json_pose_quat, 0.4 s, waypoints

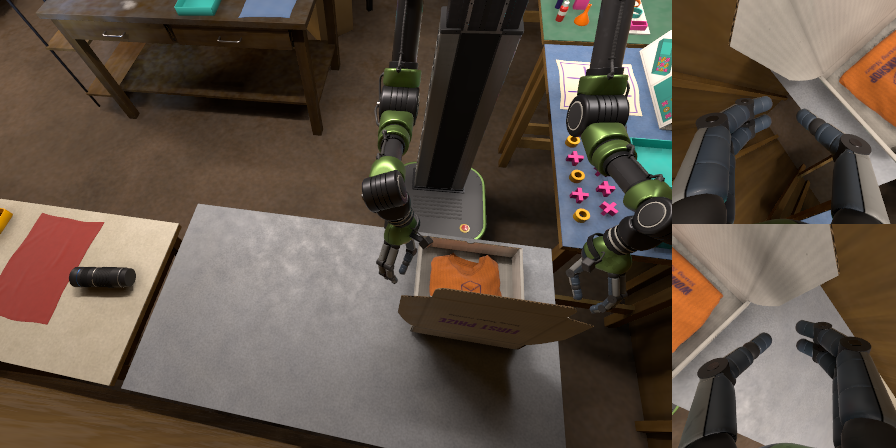R 737 -193 1084, 59 0 -80, 64 -61 47, 26, tips 0 -22 146, 12 21 147, -12 21 147. L 750 229 1083, 59 -1 -81, -64 -60 -47, 27, tips 0 23 145, 12 -21 147, -12 -21 147. Base. Camera 1068 -212 1943, -45 -15 -88, -15 98 -9
{"right": {"position": [0.737, -0.193, 1.084], "rotation": [0.138, 0.853, 0.418, 0.280], "gripper": 0.026, "thumb": [0.000, -0.022, 0.146], "index": [0.012, 0.021, 0.147], "middle": [-0.012, 0.021, 0.147]}, "left": {"position": [0.750, 0.229, 1.083], "rotation": [0.136, -0.850, 0.424, -0.281], "gripper": 0.027, "thumb": [0.000, 0.023, 0.145], "index": [0.012, -0.021, 0.147], "middle": [-0.012, -0.021, 0.147]}, "base": [0.000, 0.000, 0.000]}

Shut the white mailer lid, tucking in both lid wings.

{"right": {"position": [0.788, -0.214, 1.095], "rotation": [0.190, 0.735, 0.611, 0.224], "gripper": 0.029, "thumb": [0.000, -0.024, 0.146], "index": [0.012, 0.022, 0.147], "middle": [-0.012, 0.022, 0.147]}, "left": {"position": [0.803, 0.247, 1.095], "rotation": [0.184, -0.723, 0.626, -0.227], "gripper": 0.029, "index": [0.012, -0.022, 0.147], "middle": [-0.012, -0.022, 0.147]}}
